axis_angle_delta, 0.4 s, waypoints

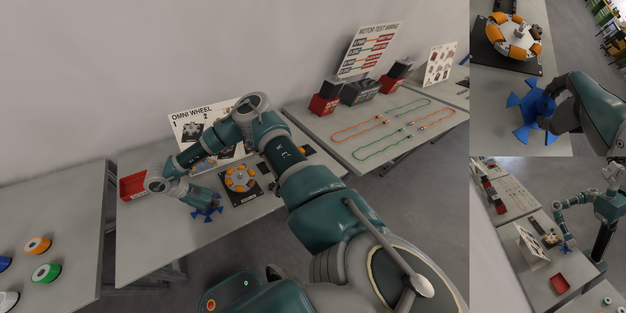R 404 -43 65, -1 0 -100, -48 -88 1, 35, tips 15 22 124, 24 73 126, 6 72 125, -10 42 56, -22 42 51. Base. Head -26 49. Camera 125 -35 645, 59 -28 -76, -43 -90 0

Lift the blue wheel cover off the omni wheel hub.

position: 0.0 0.0 -4.1; rotation: 0.29 -0.30 -0.91 1.6; gripper: 2.0; thumb: 0.1 1.5 -0.3; index: -0.1 -1.0 -0.2; middle: 0.0 -0.7 -0.2; ring: 0.0 0.0 0.0; little: 0.0 0.0 0.0
base: 0.0 0.0 0.0
